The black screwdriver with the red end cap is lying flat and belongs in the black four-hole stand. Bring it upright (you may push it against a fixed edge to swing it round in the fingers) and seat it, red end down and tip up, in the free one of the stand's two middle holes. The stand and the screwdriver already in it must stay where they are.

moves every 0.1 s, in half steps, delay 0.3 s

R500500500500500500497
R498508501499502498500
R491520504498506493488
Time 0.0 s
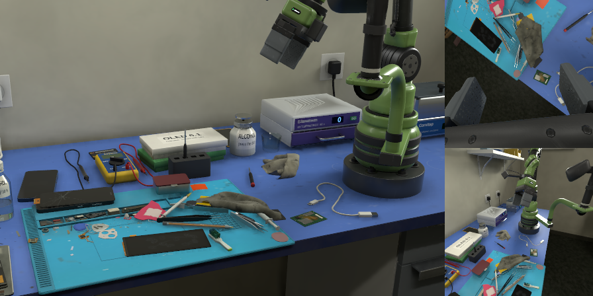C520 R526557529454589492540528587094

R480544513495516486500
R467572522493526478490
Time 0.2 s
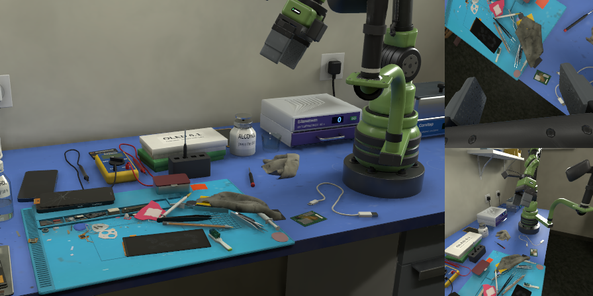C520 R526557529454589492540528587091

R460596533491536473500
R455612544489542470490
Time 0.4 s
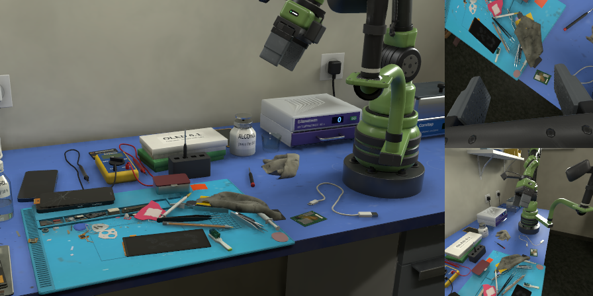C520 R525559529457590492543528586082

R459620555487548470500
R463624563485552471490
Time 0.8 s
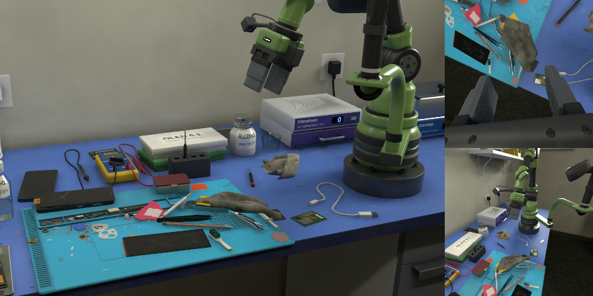C520 R519574534469595495562524574062

R491620582489560479500
R500618585491560479492
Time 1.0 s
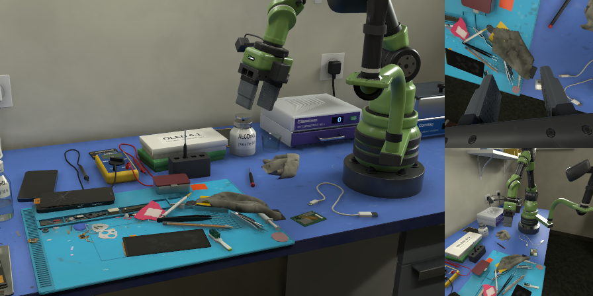C520 R515587541478597494577521560052

R511612584492558481500
R520604580494556482497
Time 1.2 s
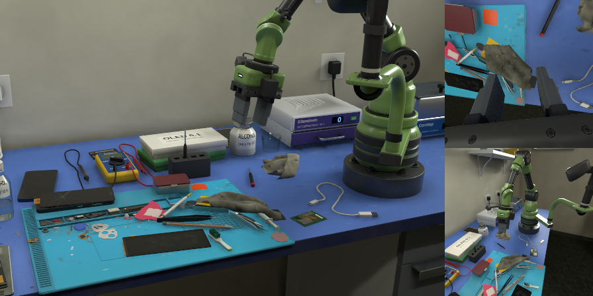C520 R514597548484599494588517545043

R524586566496546484500
R522564549499536489500
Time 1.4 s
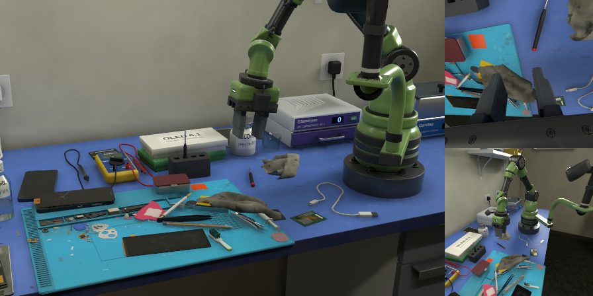C520 R514607555489599494595512529035

R515540531500522494500
hold
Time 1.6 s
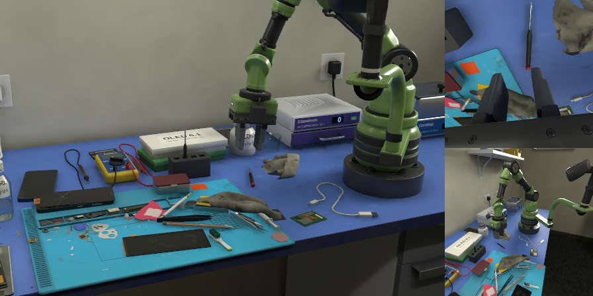C520 R516615561493600493599508514032

hold
hold
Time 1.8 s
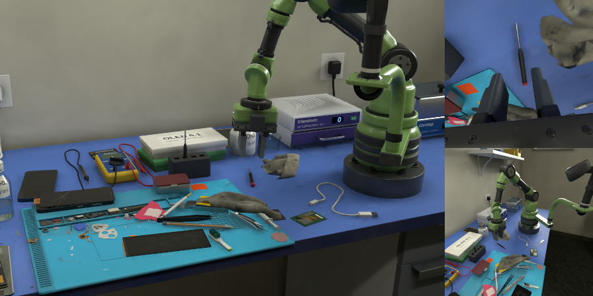C520 R517618564494600493600506508032

R500502500500500500497
R500508500501500498500
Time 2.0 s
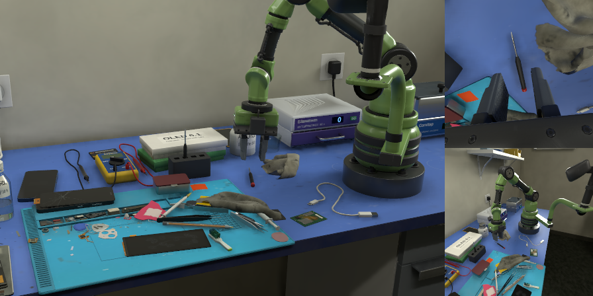C520 R518620565495600493600505505032

R498518501501500496492
R496532501499500496500
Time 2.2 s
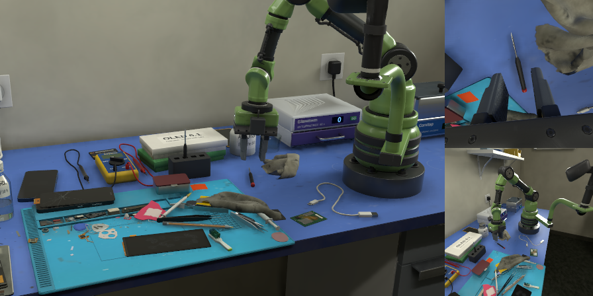C520 R518620565495600494600505505030

R494542500500500494497
R496544499
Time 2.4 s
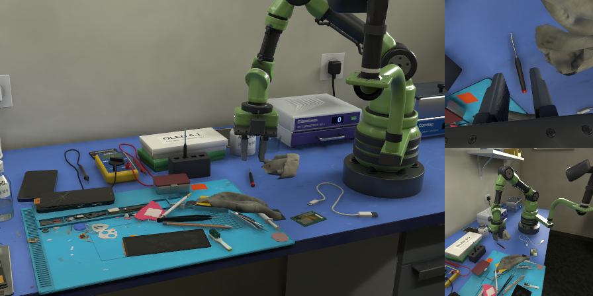C520 R518621565495600494600505505022

R498538499499500496500
R500528500499500496500
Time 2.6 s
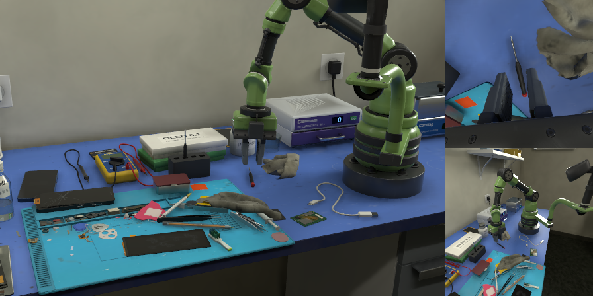C520 R517623565497600494600503505019

R500518500
R500510500
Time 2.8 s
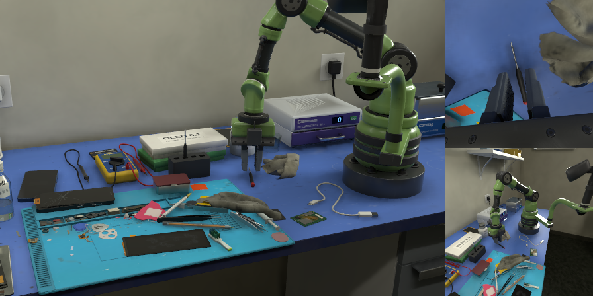C520 R517628565499600493600501505019

hold
hold
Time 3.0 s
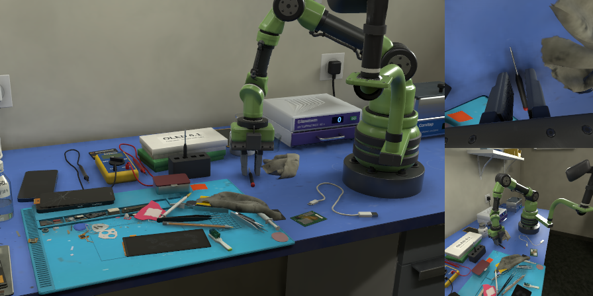C520 R517630565500600493600500505019

hold
R500500500500500500481
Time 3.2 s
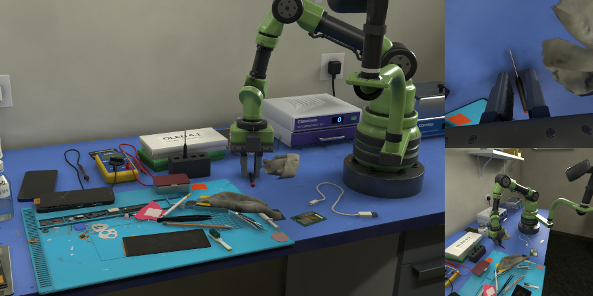C520 R517630565500600493600500505019

hold
hold
hold
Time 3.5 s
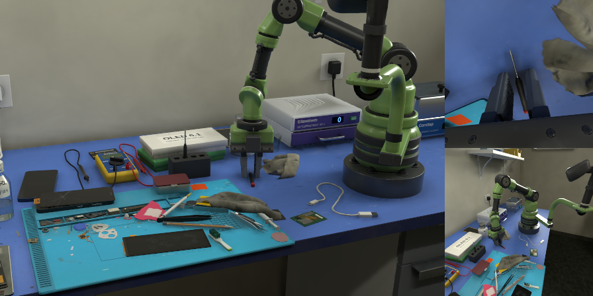C520 R517630565500600493600500505019

R500494500
R500484500501500502500
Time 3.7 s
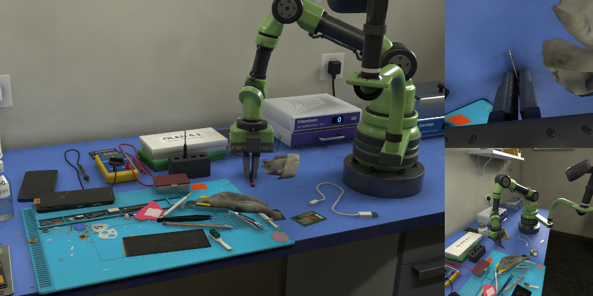C520 R517630565500600493600500505007

R500468500501500504500
R502452501500500506500
R502448501500500508500
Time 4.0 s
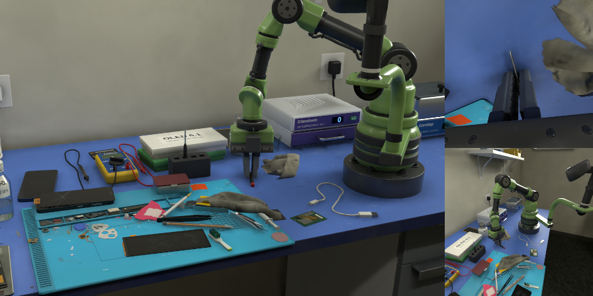C520 R517630565500600493600500505007

R504454501
R502468499501500504500
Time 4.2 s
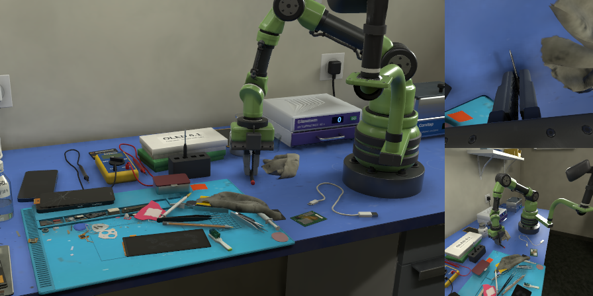C520 R517628565499600493600501505007

R502482499
hold
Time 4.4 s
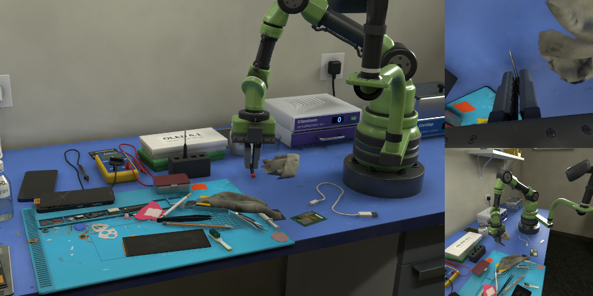C520 R517623565496600493600504505007

R500498500
hold
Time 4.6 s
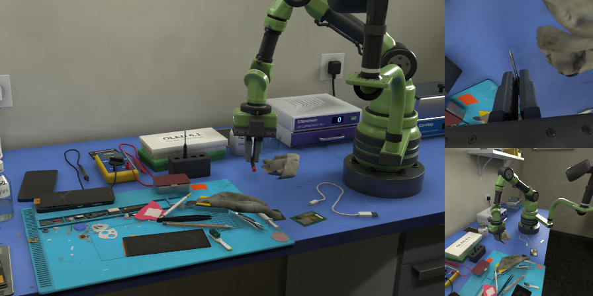C520 R518620565495600494600505505007

hold
R490496506504496507500
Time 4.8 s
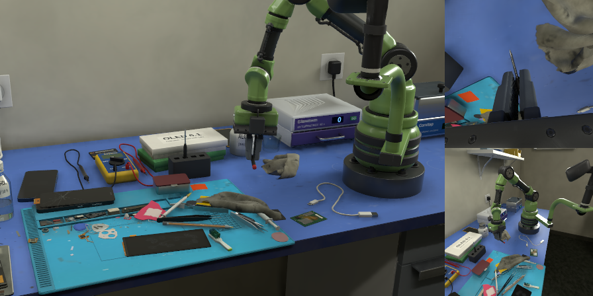C520 R518620565495600494600505505007

R480492511508492517500
R465484524518484534500
R453478531526476544500
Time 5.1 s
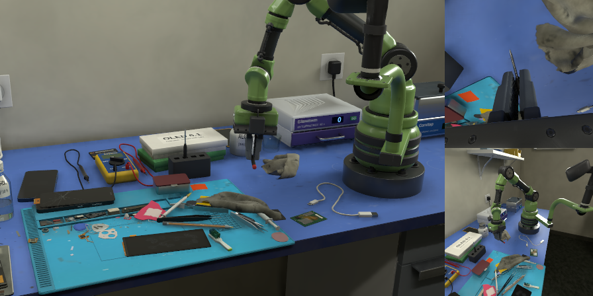C520 R517619565495600494600506505007

R441470536534470552500
R438466538539466556500
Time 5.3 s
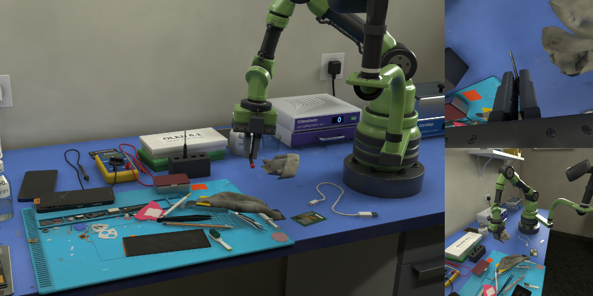C520 R516619566490599496599510508007

R438464538543466555500
R439462534544466553500
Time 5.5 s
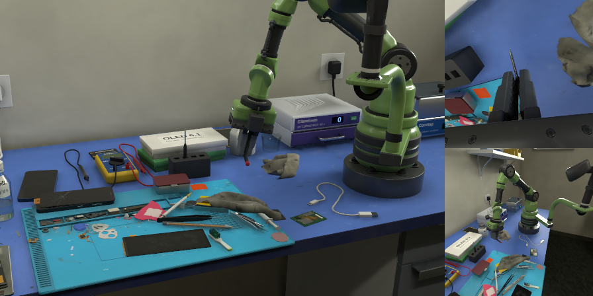C520 R512617569477597503596523516007

R443464528545466549500
R447464521547466548500
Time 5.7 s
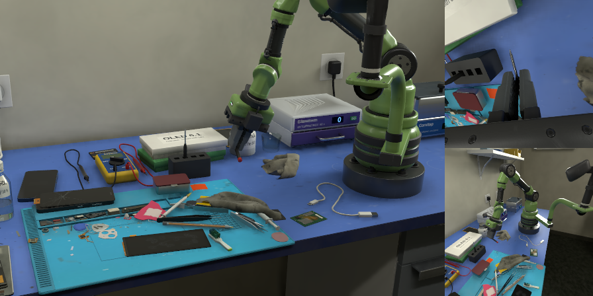C520 R506614572461592510589535528007

R453466514550466546500
R454466509550464544500
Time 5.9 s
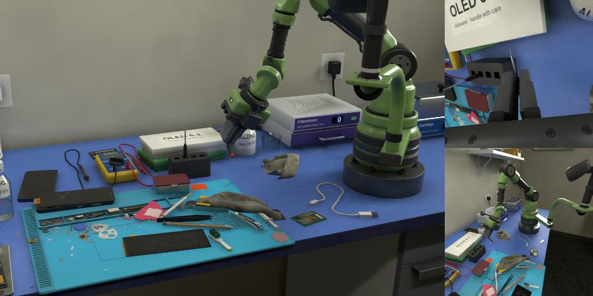C520 R501611575447583517580543541007

R460468502551464542500
R464470495551464540500
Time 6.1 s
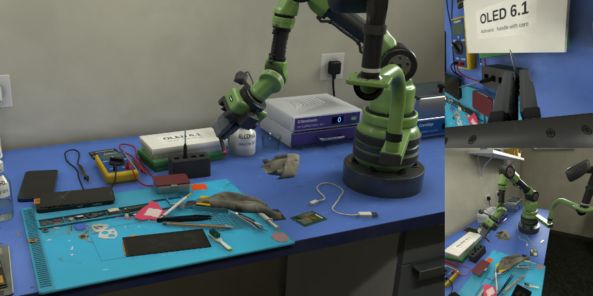C520 R496607577431569523566547558007

R473472487552464538500
R479476478554462539500
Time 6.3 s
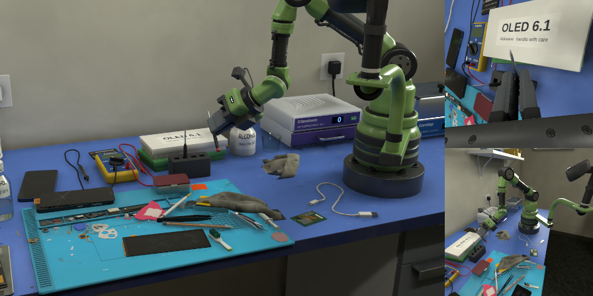C520 R493605577424560524557546568007

R485478469554460537500
R492480461554460537500
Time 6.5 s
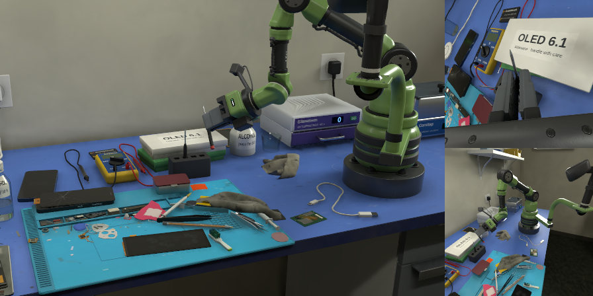C520 R490603577415547524545540580007

R495482455551462534500
R498490454548466531500
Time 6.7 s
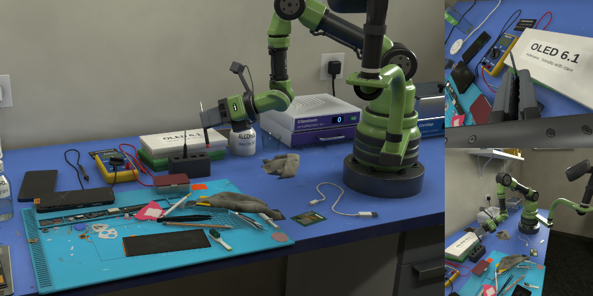C520 R489601575408534520532531590007

R491502464536474522500
R482512475523482514500
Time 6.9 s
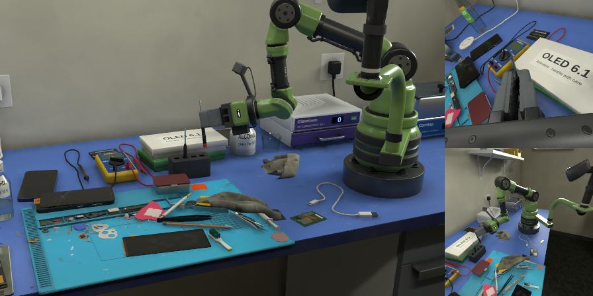C520 R488599571403519512515516598007

R476516488513490507500
R479516494
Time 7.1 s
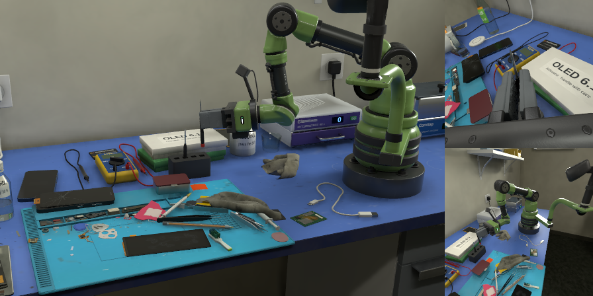C520 R488599567401510506506504600007

hold
hold
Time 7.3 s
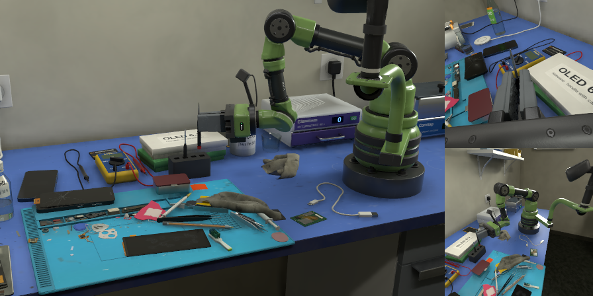C520 R486600566400507502502500600007

hold
hold
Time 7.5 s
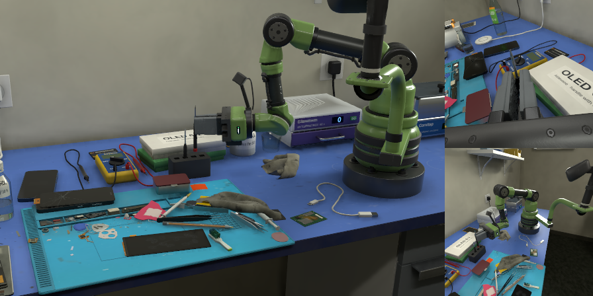C520 R484601566400507502501499600007

R498502499
R498504499
R498508499
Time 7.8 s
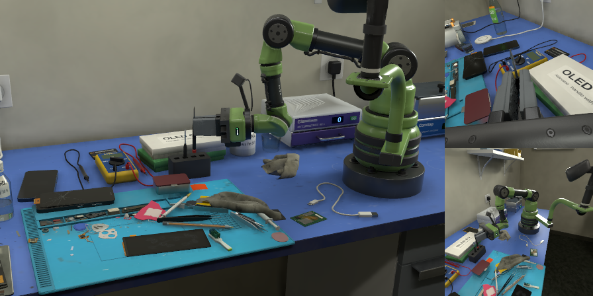C520 R484602566400507502502499600007

R498512499
R498514499
R501516498
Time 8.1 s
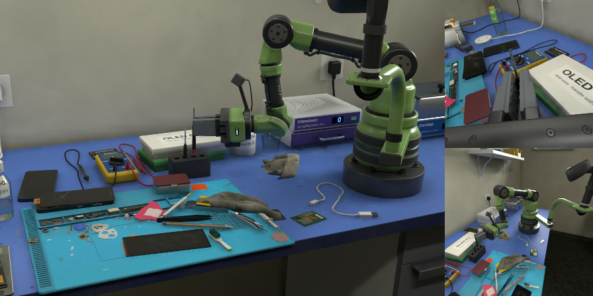C520 R484602565400507502502499600007

R501514498
R500514500
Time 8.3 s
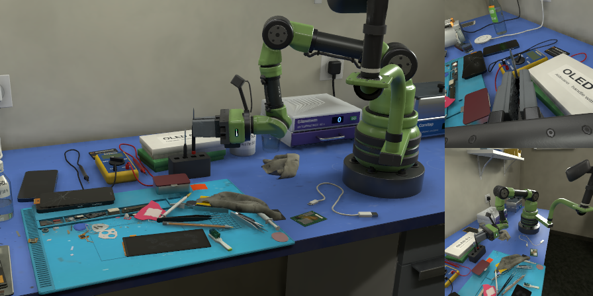C520 R484603565400507502502499600007

R500514500
R500516500
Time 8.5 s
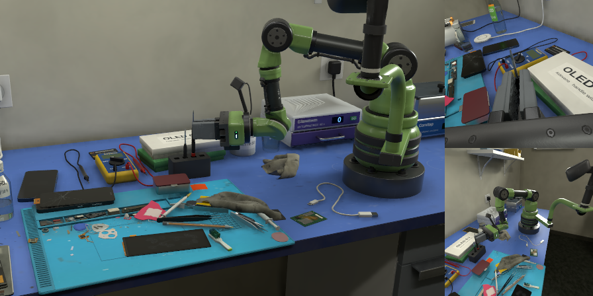C520 R484604565400507502502499600007

R500514500
R500516500
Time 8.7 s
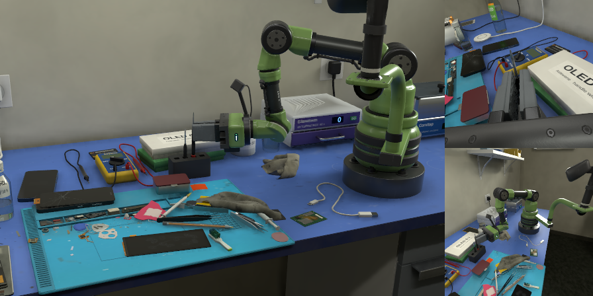C520 R484605565400507502502499600007

R500516500
R500516500
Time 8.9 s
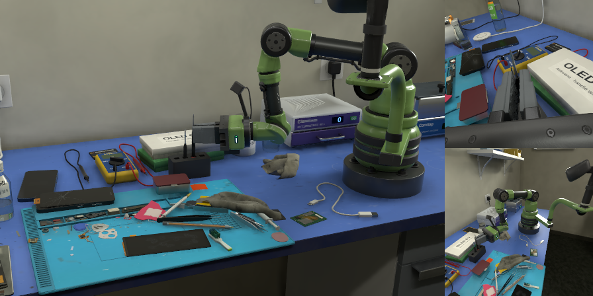C520 R484607565400507502502499600007

R500514500
R500514500
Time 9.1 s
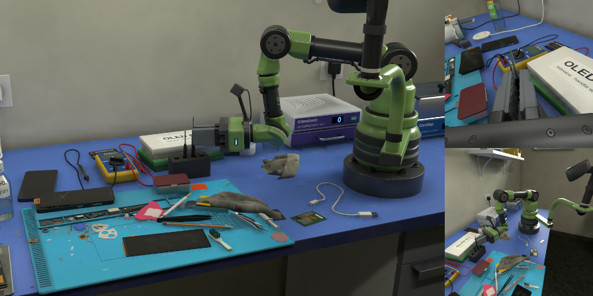C520 R484608565400507502502499600007

R500514500
R500514500
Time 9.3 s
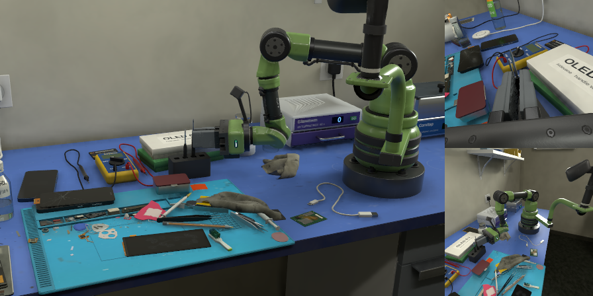C520 R484609565400507502502499600007

R500514500
R500514500
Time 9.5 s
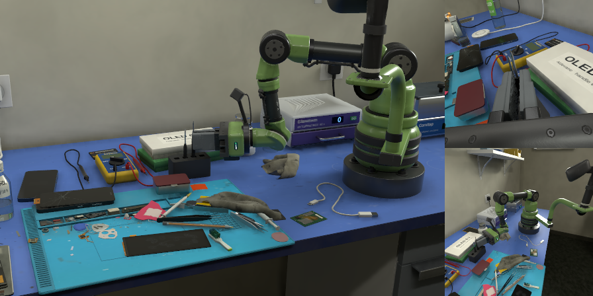C520 R484610565400507502502499600007

R500514500
R500514500
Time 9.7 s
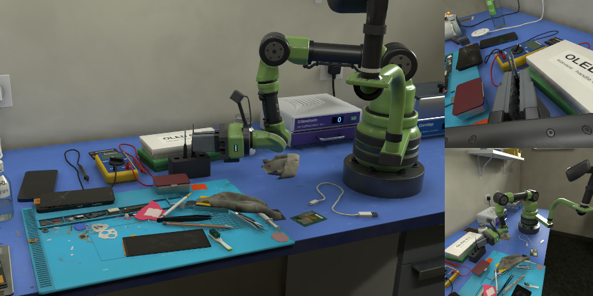C520 R484612565400507502502499600007

hold
hold
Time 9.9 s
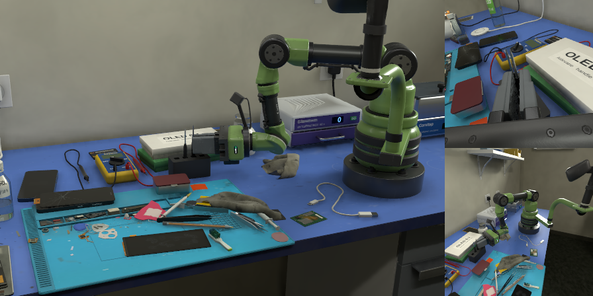C520 R484613565400507502502499600007

hold
R500500500500500500515
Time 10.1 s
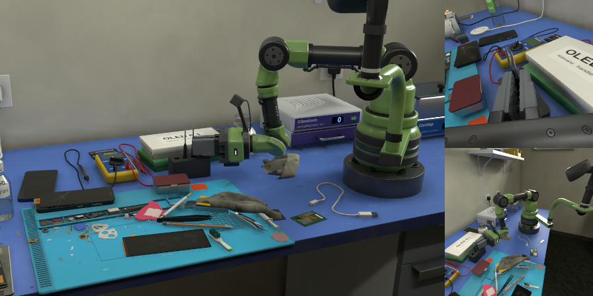C520 R484614565400507502502499600007

hold
hold
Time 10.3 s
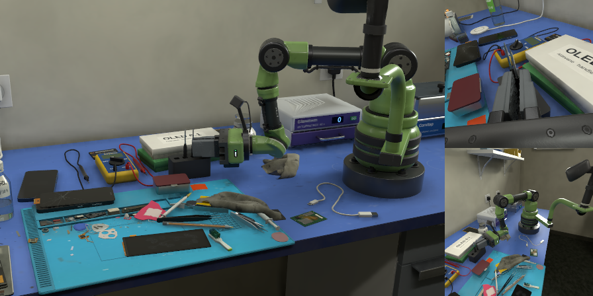C520 R484614565400507502502499600007

hold
R504498501
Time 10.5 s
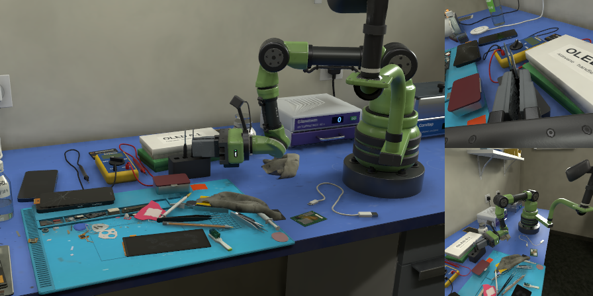C520 R484614565400507502502499600021

R512494501
R523488500
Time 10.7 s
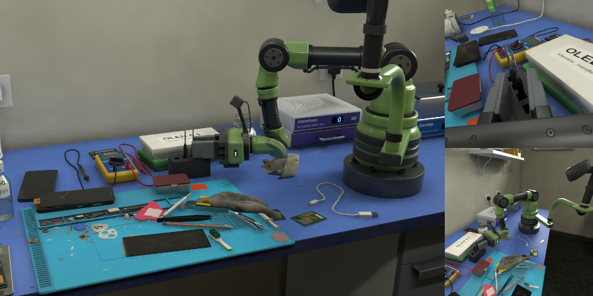C520 R484614565400507502502499600022

R533478500499500496500
R539468500498500491506
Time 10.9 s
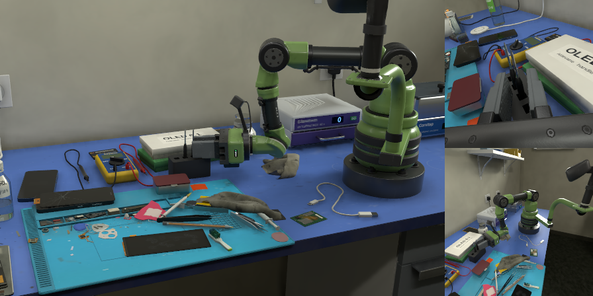C520 R484614565400507501501499600022

R541456501498500483500
R539448500498500477506
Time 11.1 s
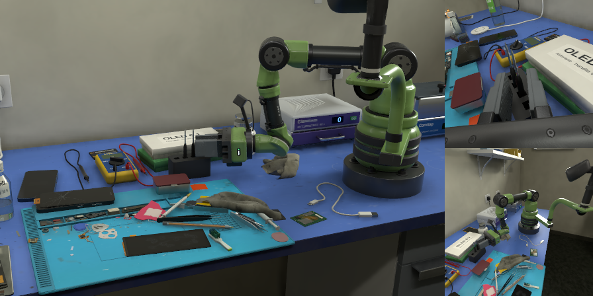C520 R487612565400507501501499600022

R537442499500500469500
R535442499500500467505
